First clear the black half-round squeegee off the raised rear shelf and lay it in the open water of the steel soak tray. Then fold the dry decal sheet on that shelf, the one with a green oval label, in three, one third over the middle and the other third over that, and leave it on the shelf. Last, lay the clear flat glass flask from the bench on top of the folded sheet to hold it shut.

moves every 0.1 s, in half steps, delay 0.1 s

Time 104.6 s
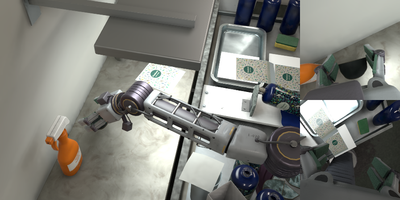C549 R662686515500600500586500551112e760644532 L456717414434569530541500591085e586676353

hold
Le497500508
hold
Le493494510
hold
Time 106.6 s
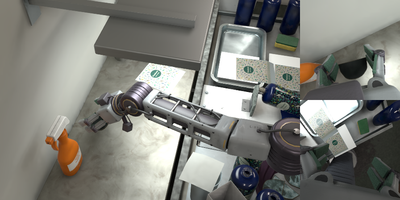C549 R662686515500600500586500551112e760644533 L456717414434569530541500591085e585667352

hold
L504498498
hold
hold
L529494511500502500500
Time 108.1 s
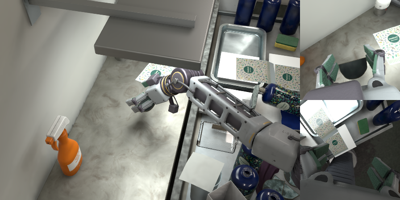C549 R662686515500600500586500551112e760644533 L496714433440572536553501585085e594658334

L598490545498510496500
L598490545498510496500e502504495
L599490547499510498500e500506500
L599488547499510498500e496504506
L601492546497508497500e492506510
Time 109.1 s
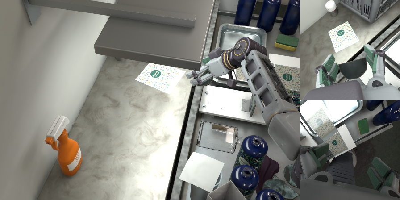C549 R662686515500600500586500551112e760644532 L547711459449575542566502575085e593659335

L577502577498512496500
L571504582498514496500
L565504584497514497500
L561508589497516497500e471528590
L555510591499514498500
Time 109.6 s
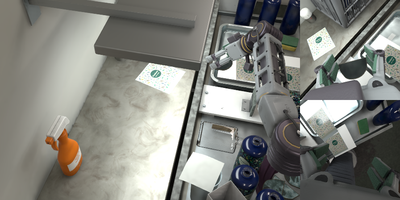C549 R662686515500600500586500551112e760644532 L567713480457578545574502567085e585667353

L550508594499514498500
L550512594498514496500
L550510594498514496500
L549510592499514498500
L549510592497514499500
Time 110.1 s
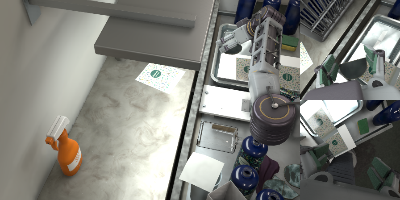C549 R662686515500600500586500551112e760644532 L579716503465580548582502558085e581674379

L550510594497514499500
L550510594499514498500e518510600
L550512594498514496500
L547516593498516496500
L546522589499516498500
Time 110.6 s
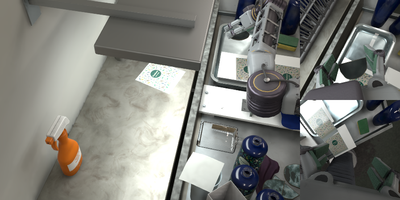C549 R662686515500600500586500551112e760644532 L593721531474583550589501545085e585678404

L538536577499512498500
L529550564499510498500
L518564544
L509570529
L501574517e521526521
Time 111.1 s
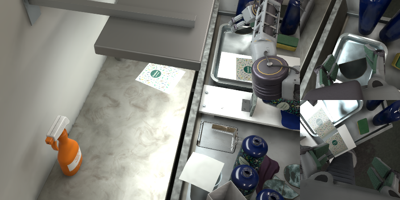C549 R662686515500600500586500551112e760644532 L602733551481584550593500536085e593684422

L496574511e518524516
L495564504
L496548502
L497524499
hold
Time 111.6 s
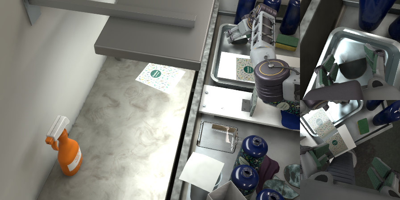C549 R662686515500600500586500551112e760643532 L602751555480584551593500536085e597690426

L501498497
hold
hold
hold
L499496498
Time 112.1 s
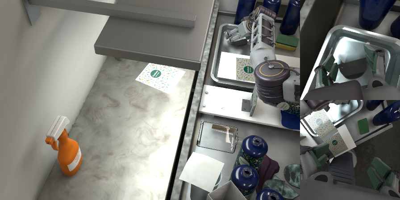C549 R662686515500600500586500551112e760643532 L602752555480584551593500536085e597691426

L497496499
hold
hold
hold
L503498497
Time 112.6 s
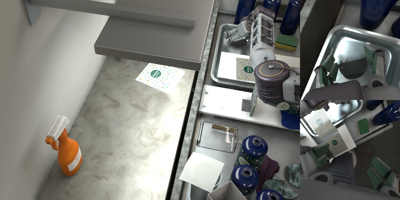C549 R662686515500600500586500551112e760643532 L601752555480584551593500536085e597691426

L503504497
L502508499
L502508499
L502506499
L502496499
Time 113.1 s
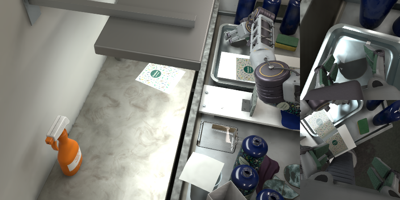C549 R662686515500600500586500551112e760643532 L601754555480584551593500536085e598691426

hold
hold
hold
L501496497
hold
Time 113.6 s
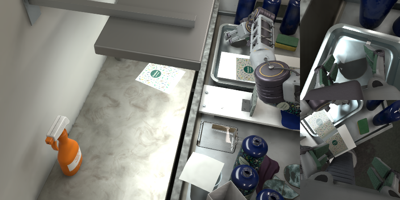C549 R662686515500600500586500551112e760643532 L601754555480584551593500536085e598692426

L501496497500500500513
hold
hold
hold
L502494499
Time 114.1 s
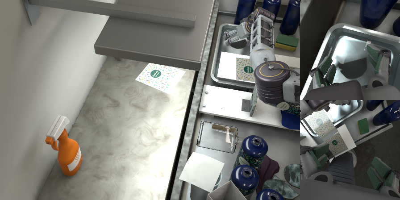C549 R662686515500600500586500551112e760643532 L601754554480584551593500536098e598692426

hold
L502494499
hold
hold
hold
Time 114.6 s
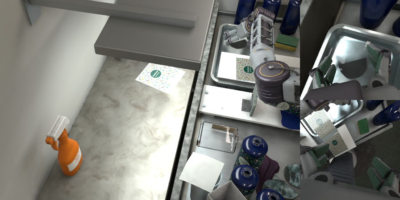C549 R662686515500600500586500551112e760643532 L601754555480584551593500536098e598691426

L505470491
L507440486
L509412481
L509400476
L504396465e476458482
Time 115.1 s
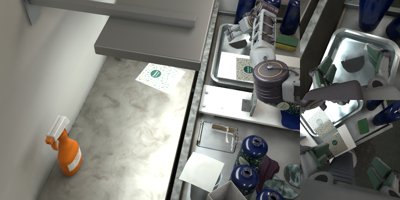C549 R662686515500600500586500551112e760643532 L602743552480584551593500536098e595688423

L494402454497500499495
L479420435491508500500
L465442419487518500493
L452460410485522500500
L447476405485520500495
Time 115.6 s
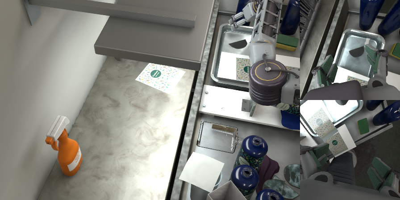C549 R662686515500600500586500551112e760643532 L598721538483586548595502530090e587679411

L447482404485520500500
L448484403483520501496e483476429
L447484404485520500500
L447482404485520500495
L443484405485522500500
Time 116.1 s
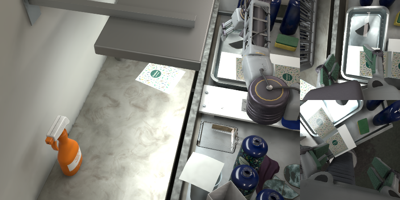C549 R662686515500600500586500551112e760643532 L584716513490591539599506511082e581673390

L442484408483522501492
L436490413483522501500
L427492419483522501500
L418498428482522499500
L412504437482524499500
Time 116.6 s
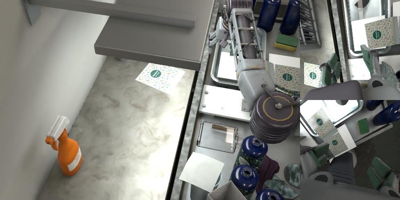C549 R662686515500600500586500551112e760643532 L569713491496596529599507492070e581669373

L406510449481524502500e499494512
L403514461481524502500
L402518473483524501500
L401522482484524503500
L408522487485520505500
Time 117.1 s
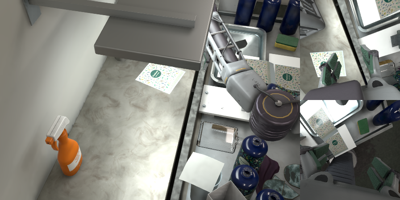C549 R662686515500600500586500551112e760644533 L540717477501599512594503467070e580669377

L417520492486518504500
L431516494490516502500
L448512498493512503500
L468506497495506504500
L488500499497502503500
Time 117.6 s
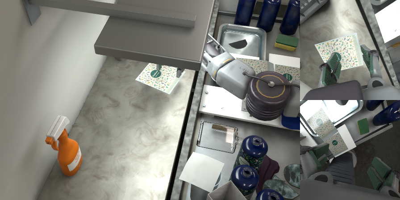C549 R662686515500600500586500551112e760644533 L519723474502600501588499452070e581669393

hold
hold
hold
L504496500
L503500501
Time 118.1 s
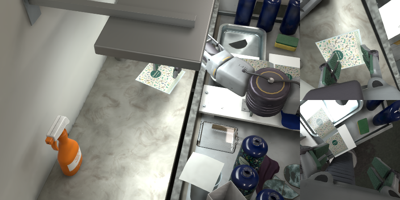C549 R662686515500600500586500551112e760644533 L517723474500600500587500451070e581669395

L497516499
L495530498
L492534497
L495526498
L499512498
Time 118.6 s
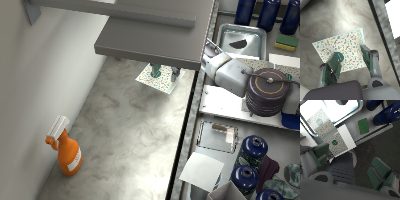C549 R662686515500600500586500551112e760644533 L516729474500600500587499451070e582671397

hold
hold
hold
hold
hold
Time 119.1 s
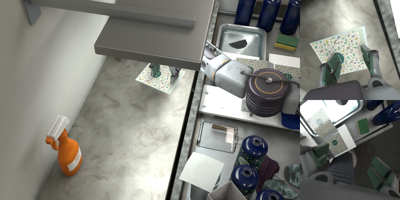C549 R662686515500600500586500551112e760644533 L515731474500600500587500451070e582672397

hold
hold
hold
L505500497
L505504497
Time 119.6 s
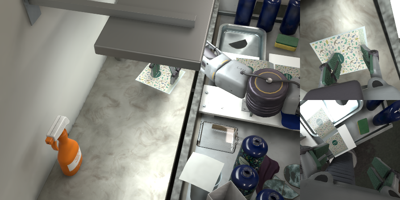C549 R662686515500600500586500551112e760644533 L515731474500600500587500451070e582672397

L504506498
L503506501
L504496498
hold
hold
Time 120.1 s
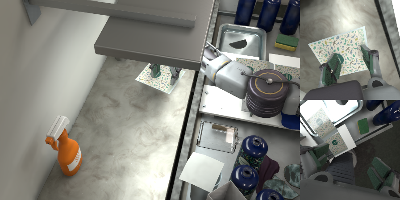C549 R662686515500600500586500551112e760644532 L516732474500600500587500451070e582673397

hold
hold
hold
L503498501
L502500499
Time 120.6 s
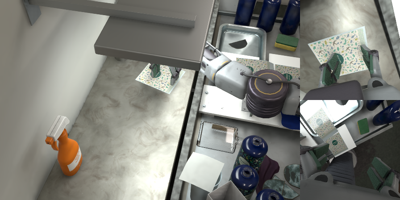C549 R662686515500600500586500551112e760644533 L515732474500600500587500451070e582673397

L502500481
L502500457500496500500
L499500436500492500500
L499500426500492500500
L500500419500490500500
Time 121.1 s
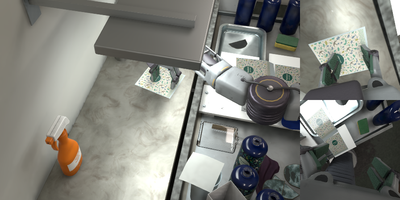C549 R662686515500600500586500551112e760644533 L515732467500600500588500453070e581673389

L502500413500490500500
L499500408500490500500
L498500406500488500500
L499500403500488500500
L501500402500490500500
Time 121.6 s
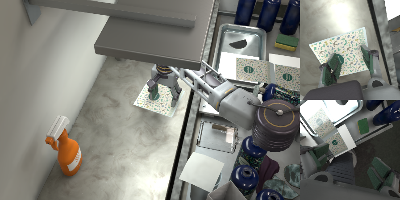C549 R662686515500600500586500551112e760644533 L514732444500600500593500462070e582671368

L500500405500490500500
L500500410500488500500
L499500417500490500500
L500500423498492501500
L500500434500492500500
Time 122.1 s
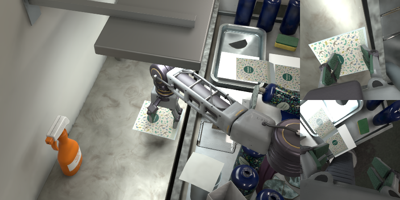C549 R662686515500600500586500551112e760644533 L514732420500600500596500471070e586666349

L504500443500492500500
L518502452
L533502461
L540502464
L543504465500500500504
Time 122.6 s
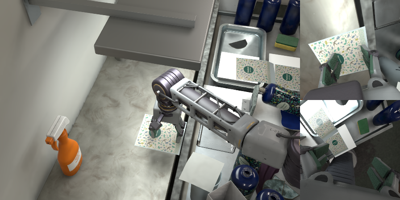C549 R662686515500600500586500551112e760644533 L516732407500600500597500476070e591661339

L543504465e522484466
L541502465e522490468
L531504477
L523506487499500498508
L519508493
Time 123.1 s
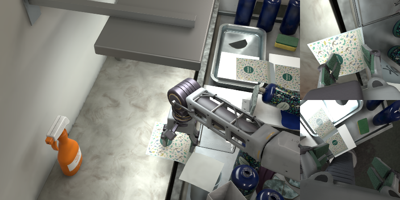C549 R662686515500600500586500551112e760644533 L526733399499600501597502476075e598655329

L518506496498500496507
L520506495
L520506495499500498507
L519508493
L517506494499500498507
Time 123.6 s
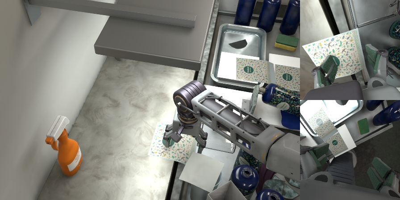C549 R662686515500600500586500551112e760644533 L530734397499600500597501476096e600654326

L512506497
hold
hold
L507508497501500513500
L512516497506500528500
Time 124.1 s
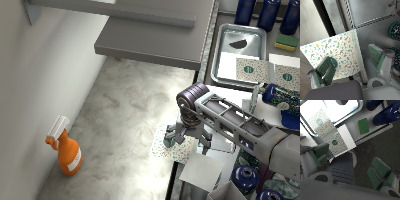C549 R662686515500600500586500551112e760644533 L531735397499600500597501476104e601653326

L512520497510500535500
L505520497510500535500
L498516501507500534500
L496512502507500534493
L494508501509500533500
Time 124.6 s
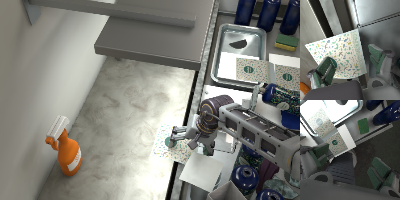C549 R662686515500600500586500551112e760644533 L532739397469595507592532477104e609648318

L494504501508502532488
L496500502506502523500
L498500501504500514490
L498496501501500502500
L504496498497500488500
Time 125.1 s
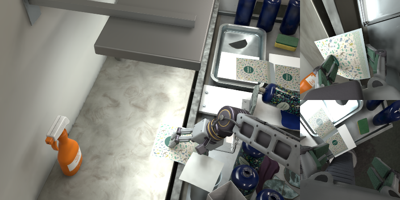C549 R662686515500600500586500551112e760644532 L530740397446583513581555480086e613645315

L504494498494500477500
L504490498491500467500
L504486498489500461500
L504486500490500460500
L504486500490500460500
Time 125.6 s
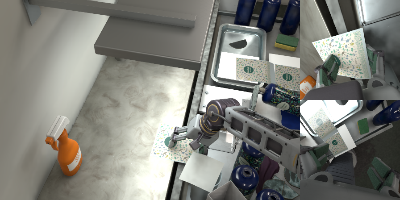C549 R662686515500600500586500551112e760644532 L530737397464593508590537477085e609646318

L503486501490500460500
L501486502490500460500
L500486500489500461500
L496484502489500461500
L496484502490500465497
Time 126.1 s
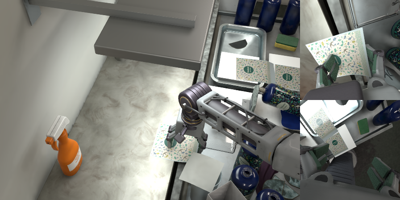C549 R662686515500600500586500551112e760644533 L530734397494600501597506476084e600652326

L499490503494500477494
L503496501
hold
hold
hold
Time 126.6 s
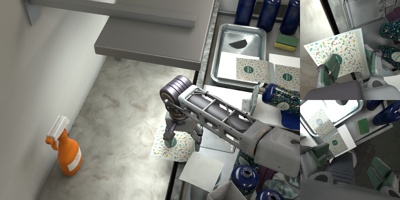C549 R662686515500600500586500551112e760644533 L529731398514599496596485477079e595656332

hold
L500500504500486496500
L496500511499468494500
L491500515498462492500
L491498513498460492500
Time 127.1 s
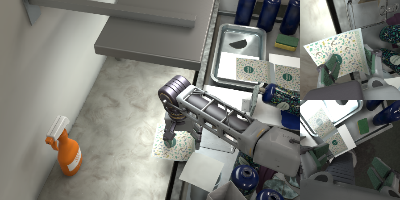C549 R662686515500600500586500551112e760644533 L528731399516599498598484487078e594657334

L489498514500460491500
L488498512501460493500
L488498512501462493500
L488496512502462490497
L485494511504462489500
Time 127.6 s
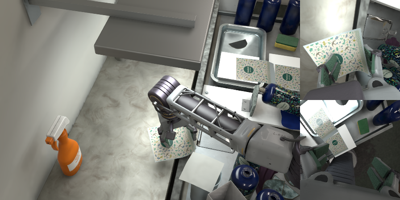C549 R662686515500600500586500551112e760644533 L525730402522597505595477522078e592660338

L483494510506462489500
L484494509506462489500
L484494508508462488497
L483494506509464487500
L482494504511464486500
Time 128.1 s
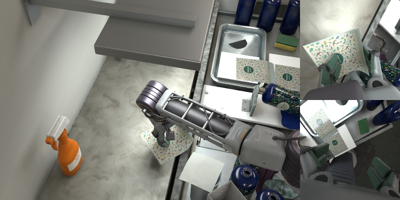C549 R662686515500600500586500551112e760644533 L520729405528594518579467552073e590662341

L482494504512464488500
L481496502514466487495
L482496499516466486500
L484496499516466488495
L485496496516468491500
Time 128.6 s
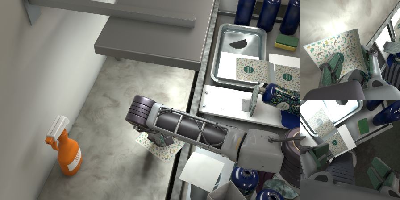C549 R662686515500600500586500551112e760644533 L514728406530587538554451569067e589663343

L484496494516468491495
L486498493518468492500
L487498491519468493493
L489500490517470494500
L490500492514474496490
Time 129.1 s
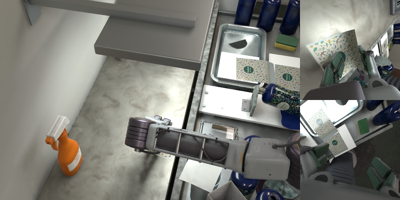C549 R662686515500600500586500551112e760644533 L510728404523578559528437572053e591661339

L494504492510484498500
L498502492506492499492
L501504493
L503502497498500501493
L503506497490502502500
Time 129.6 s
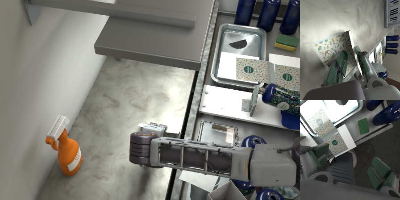C549 R662686515500600500586500551112e760644533 L508729402516572567517431570037e593660336

L504504498482502504493
L503504501472500506500
L504502505467500509495
L504502505465500510500
L505502506463500510500
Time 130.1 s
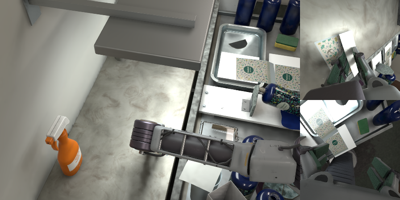C549 R662686515500600500586500551112e760644533 L508730402513584552520446582021e593659336

L505502506463500510500
L505502506462500509500
L503504507462500509500
L503504507465500510500
L503504507470500507500
